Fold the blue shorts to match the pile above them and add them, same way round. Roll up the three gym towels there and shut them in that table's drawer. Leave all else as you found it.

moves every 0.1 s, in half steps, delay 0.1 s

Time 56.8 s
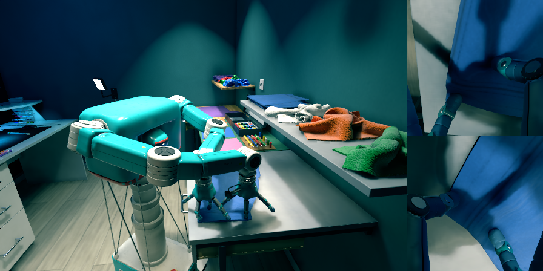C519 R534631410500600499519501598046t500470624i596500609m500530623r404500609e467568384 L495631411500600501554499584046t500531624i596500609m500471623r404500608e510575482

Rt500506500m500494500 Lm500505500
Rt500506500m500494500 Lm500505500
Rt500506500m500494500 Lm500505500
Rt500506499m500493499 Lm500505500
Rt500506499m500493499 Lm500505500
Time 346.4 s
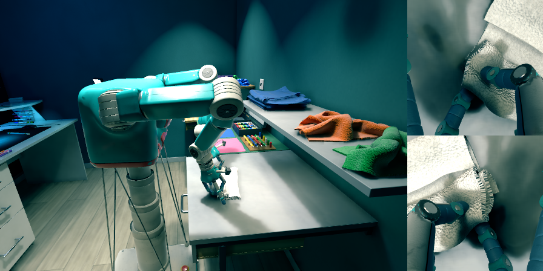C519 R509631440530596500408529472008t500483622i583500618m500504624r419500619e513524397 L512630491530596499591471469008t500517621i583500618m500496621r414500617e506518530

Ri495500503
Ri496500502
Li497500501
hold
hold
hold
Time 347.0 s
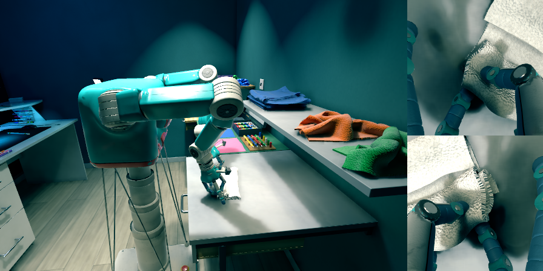C519 R509631440530596500408529472008t500483622i575500622m500504624r422500621e513524397 L512630491530596499591471469008t500517621i575500622m500496621r414500617e506518530

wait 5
R514478498498504504500 L509482504501498503500
R530454501497508505500 L522460506502498505500
R543442507 L534444512
R549438514499500502500 L543438516501498503500
R551436517501498503500 L546436519501496503500e489454541
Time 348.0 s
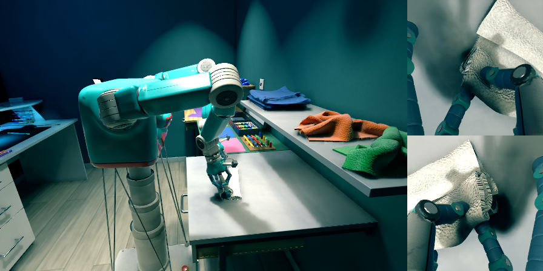C519 R517621441527596499407526475008t500483622i575500622m500504624r424500621e512516397 L518622493527596500592474470008t500516621i575500622m500496621r416500618e505511532

R550436521 L546436524
R547436537499498502500 L540436541499496502500
R539436554499496502500 L532436555499496502500
R537434563499496502500 L528436564501494503500e477464573
R535438563499496502500 L527438566e477480582
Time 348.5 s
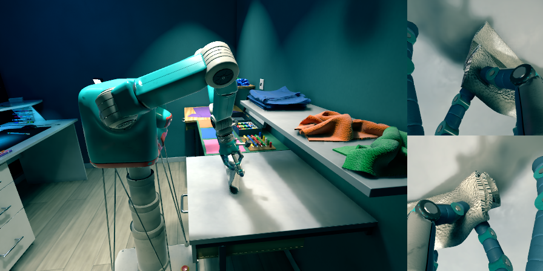C519 R529604451525597500407524472008t500483622i575500622m500504624r424500622e508502400 L529604504525597500593476473008t500516621i575500622m500496621r417500619e500498545

R526458563 L520456565500496500500e477486573
R514476564500498500500 L512476565e478492561
R510482564 L507482565e477504569
R512482565500498500500 L506482567500498500500e475512572
R511482567 L508482568e472504560
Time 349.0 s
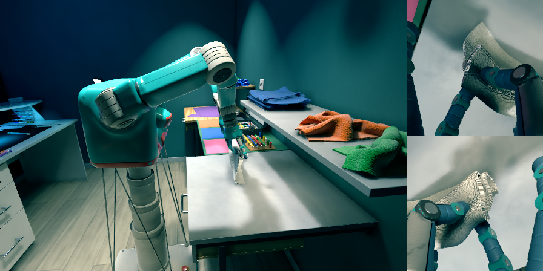C519 R535595469524597500407523470008t500483622i575500622m500504624r424500622e507501411 L534595521524597501594477475008t500516621i575500622m500496621r417500619e494495566

R509484562 L509484562500498500500e473504554
R505490536 L505488537e484508534
hold
hold
L498498499
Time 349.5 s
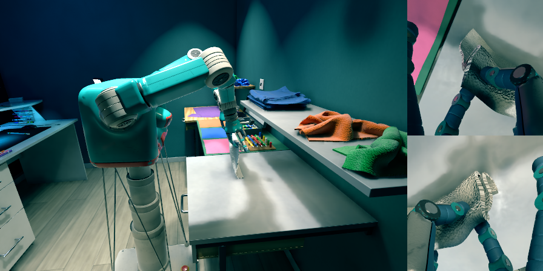C519 R537593479524597500408523469008t500483622i575500622m500504624r424500622e507504420 L535593532524597501594477476008t500516621i575500622m500496621r417500619e488496577

hold
hold
L498496499
hold
hold
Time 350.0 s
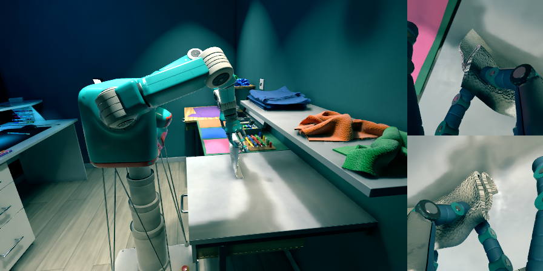C519 R537593479524597500408523469008t500483622i575500622m500504624r424500622e507504420 L535593532524597501594477476008t500516621i575500622m500496621r417500619e488496577

R462516500 L462516500
R425536500 L426536498e495524524
R410544500501498498500 L410542500e496536531
R413544501 L412542499e501532521
R420550500 L419550498499498502500e508536511
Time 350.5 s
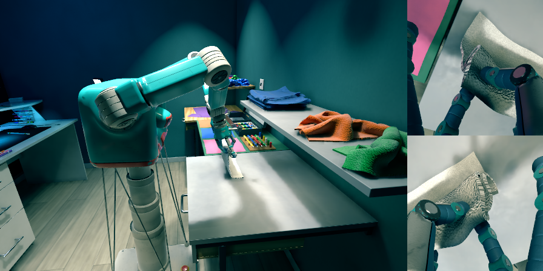C519 R522601480525597501408524469008t500483622i575500622m500504624r424500622e505503423 L521601532525597501594476476008t500516621i575500622m500496621r417500619e488500581

R426558498 L426558498e514550507
R429560500 L429560500t500475483e516558508
R431558501e508554521 L433558502e514564507
R443556500501500503500 L443556500501500503500e514566502
R459552498502500505500e512562503 L457550498500500504500e511556501
